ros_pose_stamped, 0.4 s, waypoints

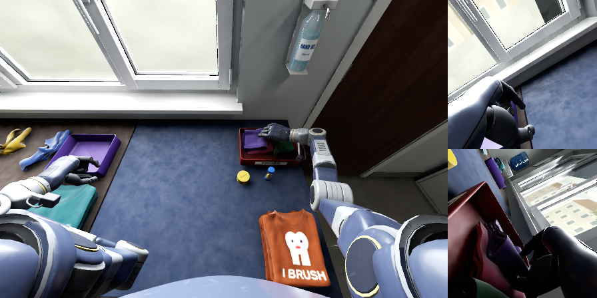R 631 -201 59, 50 43 -75, 1 87 50, 18, tips 16 23 125, 15 69 125, 7 43 74, -10 40 66, -21 39 60. L 361 442 197, 34 -15 -93, -94 0 -34, 17, tips 15 -24 124, 15 -70 125, 6 -43 74, -10 -41 66, -22 -40 59. Base. Head 0 54. Camera 106 0 689, 58 0 -81, 0 -100 0
right_pose: {position: {x: 0.6312, y: -0.2009, z: 0.0588}, orientation: {x: 0.070, y: 0.933, z: 0.247, w: 0.252}}
right_gripper: {position: 0.0180}
right_thumb: {thumb_x: 0.0158, thumb_y: 0.0235, thumb_z: 0.1247}
right_index: {index_x: 0.0151, index_y: 0.0694, index_z: 0.1253}
right_middle: {middle_x: 0.0066, middle_y: 0.0435, middle_z: 0.0739}
right_ring: {ring_x: -0.0098, ring_y: 0.0401, ring_z: 0.0663}
right_little: {little_x: -0.0209, little_y: 0.0388, little_z: 0.0597}
left_pose: {position: {x: 0.3615, y: 0.4422, z: 0.1974}, orientation: {x: -0.684, y: 0.705, z: -0.175, w: 0.072}}
left_gripper: {position: 0.0172}
left_thumb: {thumb_x: 0.0150, thumb_y: -0.0242, thumb_z: 0.1242}
left_index: {index_x: 0.0151, index_y: -0.0696, index_z: 0.1251}
left_middle: {middle_x: 0.0064, middle_y: -0.0432, middle_z: 0.0738}
left_ring: {ring_x: -0.0099, ring_y: -0.0405, ring_z: 0.0659}
left_little: {little_x: -0.0216, little_y: -0.0396, little_z: 0.0594}
base: {forward: 0.0000, left: 0.0000, turn_left: 0.000}
head: {pan: 0.000, tilt: 0.948}

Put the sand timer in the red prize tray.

right_pose: {position: {x: 0.6296, y: -0.2031, z: 0.0649}, orientation: {x: 0.066, y: 0.936, z: 0.238, w: 0.251}}
right_gripper: {position: 0.0172}
right_thumb: {thumb_x: 0.0147, thumb_y: 0.0242, thumb_z: 0.1247}
right_index: {index_x: 0.0149, index_y: 0.0696, index_z: 0.1256}
right_middle: {middle_x: 0.0066, middle_y: 0.0436, middle_z: 0.0741}
right_ring: {ring_x: -0.0099, ring_y: 0.0400, ring_z: 0.0656}
right_little: {little_x: -0.0206, little_y: 0.0386, little_z: 0.0598}
left_pose: {position: {x: 0.3615, y: 0.4423, z: 0.1974}, orientation: {x: -0.684, y: 0.705, z: -0.175, w: 0.072}}
left_gripper: {position: 0.0169}
left_thumb: {thumb_x: 0.0151, thumb_y: -0.0234, thumb_z: 0.1243}
left_index: {index_x: 0.0150, index_y: -0.0690, index_z: 0.1250}
left_middle: {middle_x: 0.0063, middle_y: -0.0434, middle_z: 0.0741}
left_little: {little_x: -0.0214, little_y: -0.0396, little_z: 0.0595}
base: {forward: 0.0000, left: 0.0001, turn_left: 0.000}
